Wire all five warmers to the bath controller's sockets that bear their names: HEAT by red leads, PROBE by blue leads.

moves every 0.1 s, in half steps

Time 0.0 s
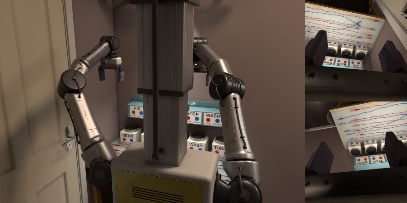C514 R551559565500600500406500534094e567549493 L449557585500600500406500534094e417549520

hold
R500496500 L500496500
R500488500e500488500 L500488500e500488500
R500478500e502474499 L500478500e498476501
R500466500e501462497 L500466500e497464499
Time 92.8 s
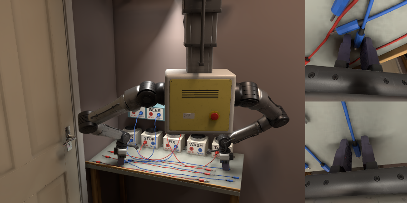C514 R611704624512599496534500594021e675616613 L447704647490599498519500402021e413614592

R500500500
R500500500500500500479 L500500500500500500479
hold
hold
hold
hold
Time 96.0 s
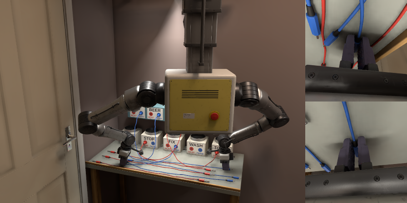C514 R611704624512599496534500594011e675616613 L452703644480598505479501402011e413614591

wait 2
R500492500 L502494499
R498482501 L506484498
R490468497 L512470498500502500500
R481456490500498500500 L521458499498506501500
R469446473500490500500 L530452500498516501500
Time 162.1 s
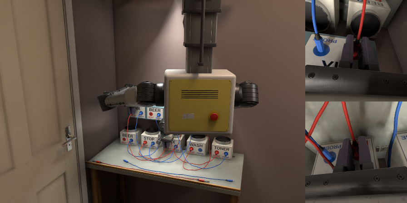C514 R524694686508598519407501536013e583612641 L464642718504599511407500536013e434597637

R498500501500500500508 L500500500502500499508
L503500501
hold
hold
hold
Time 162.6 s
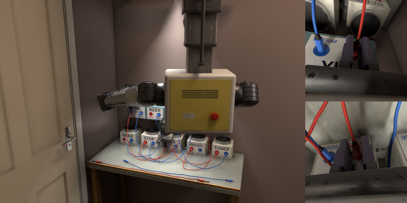C514 R524694686508598519407501536021e583613641 L464642718504599512407499536013e433597636

hold
hold
hold
hold
R499498498
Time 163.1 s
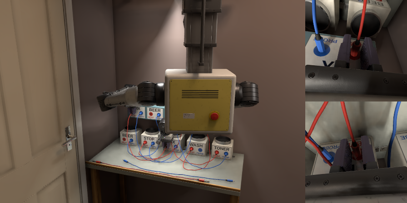C514 R523694686508598519407501536021e583613641 L464642717504599512407500536021e433597635

R497492493 L499494496
R494482485 L497488491
R487470466 L491482482
R479458444 L489478470
R467450418e516482513 L483480455
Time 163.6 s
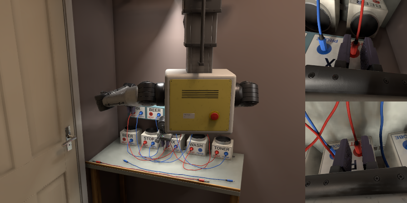C514 R521688679508598520407501536021e587609643 L462638714504599512407499536021e429596632

R461446401e505484509 L478486440
R458448392e493486505 L472494429
R458448388e484486502 L471502423497498499500
R465452389499504498500e480490499 L476514424498492501500
R482458396499508498500e489494498 L482524428500484500500
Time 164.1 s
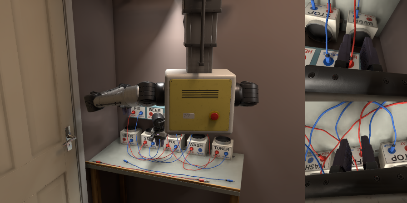C514 R511674652508598520407501537021e585605645 L456638696504599512406499533021e417593618

R516476411498518501500 L489540431502476499500
R553492425499530503500 L495550436502470499500
R590510439499540503500 L500558438502464499500
R613522447499548503500 L501558440502462499500
R624528454496552501500 L501560440503462501500
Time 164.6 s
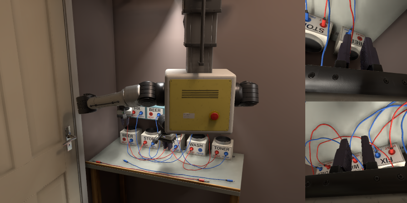C514 R526673633511598517421499561021e598610646 L454650679500599515400499506021e410593604

R624528454496552501500 L501560440503462501500
R624528454499552503500e618542477 L500560438503462501500
R623528452499552503500e622542467 L498560439502462499500
R625528451497552503500 L500560438502462499500
R621526453499550503500 L501558440503462501500
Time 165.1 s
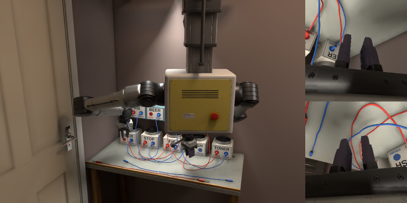C514 R555679622514599509453498588021e629620639 L454665664495599516403499475021e407594596

R622526455499550503500 L500558438503462501500e496504482
R621526453499552503500 L498560437503462501500
R623528452499552503500 L498560439504462500500
R621526453499550503500 L501560440504462500500
R614524455499546503500 L502556442502464499500
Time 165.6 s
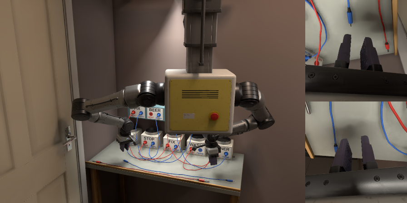C514 R590686608513599501503499600021e663622620 L454682647488598516419499441021e406597592

R599522461498542501500 L500548449502470499500
R573516473498532501500 L499536462500478500500
R547510483498520501500 L497522475501484502500
R523504493500510500500 L498510490
R506502498 L499502498500498500500
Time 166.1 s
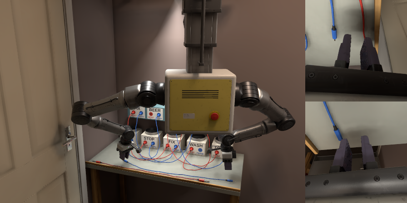C514 R608690602512599496528500596021e679618605 L454690638485598514432500427021e407600589

hold
hold
hold
hold
R497508493 L502506510
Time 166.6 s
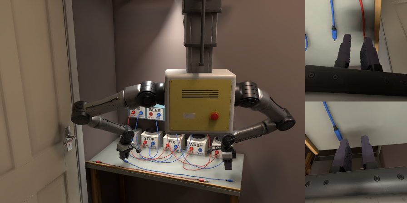C514 R607690602512599497528500596021e679618605 L454690638485598514432500427021e407600589

R496516482 L504514522
R495528470501502502500e493516492 L508526538
R495536463 L508532550500502500500
R492538462 L509536552
R492536467500502500500 L509534548
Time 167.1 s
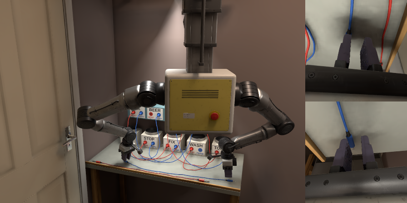C514 R606697594511599497529500596021e677623603 L456697648485598514431500428021e411608595

R494532479 L506532532
R498526490 L504528516
R501520497 L502522506
R499512498 L500516500
R500506500
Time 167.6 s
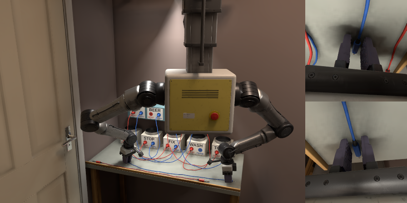C514 R605704591512599497529500596021e675626601 L457703652485598514431500428021e415614597

hold
hold
R500500500500500500479 L500500500500500500479
hold
hold
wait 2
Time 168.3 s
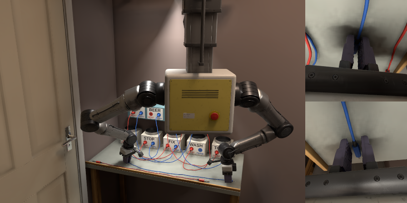C514 R605704591512599497529500596021e675627601 L457704652485598514431500428011e415614597

hold
hold
hold
hold
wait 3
R501492502 L502492499
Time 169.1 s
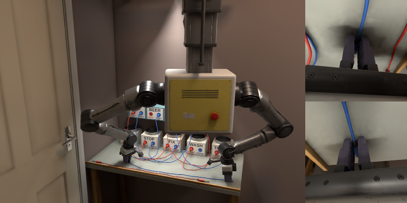C514 R605704591512599497529500596011e675627601 L457704652485598514431500428011e415614597

R501482502 L504482499
R501468508 L511468496500502500500
R503458514500496500500 L521456492500504500500
R507448525500486500500 L540446487500510500500e492480507
R512444538500476500500 L559440482500518500500
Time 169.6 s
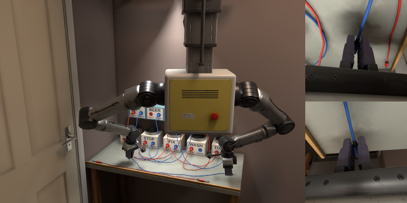C514 R606694595511599497523500597011e678622603 L463693650486598515427500432011e413610597

R520440554500464500500 L579438477500528500500
R528440562500452500500e523428534 L591440475500538500500
R528438564500444500500 L600444471500544500500
R526438565500442500500 L607448471500544500500
R519436561499442498500 L610460468498544501500
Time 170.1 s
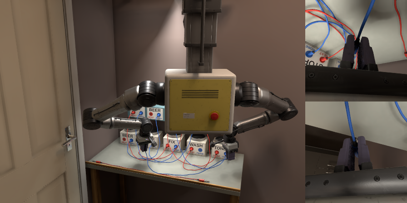C514 R612679610511599502483500599011e684605610 L485679644491598519409500458011e417613603

R513434559499442498500 L615470466500546500500e552546549
R506430557500442500500 L617480465500546500500e565550553
R503430554500440500500 L619486464500546500500e575556553
R502430552500440500500 L620490462497546499500e585556551
R502430552500442500500 L621488463499546498500e594554552
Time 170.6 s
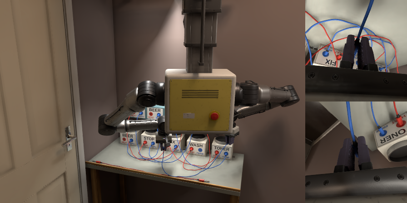C514 R614659626509599508431500572011e686587614 L519673633501598521400500503011e435627616

R498430552500446500500 L620492466500542500500e604550551
R492432552500450500500 L621498470500538500500e614544549
R481436552500458500500 L624506477500532500500e618540541
R471442554500468500500 L621514487500526500500e619534532
R464452552500478500500 L610524504499518498500e605524525
